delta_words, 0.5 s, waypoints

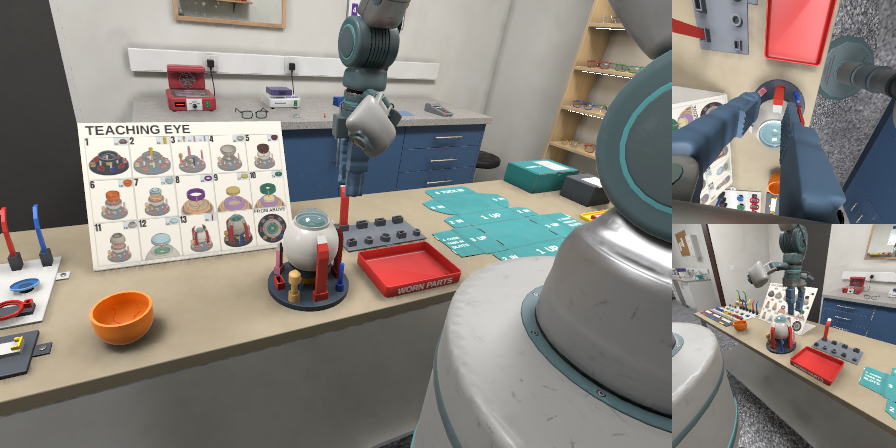R 53 270 674, 0 100 0, 24 0 -97, 30. Base. Camera 481, 4 46 89, 100 -8 0

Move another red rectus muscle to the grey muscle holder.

R down 25 near 6 ccw 10 B500500500
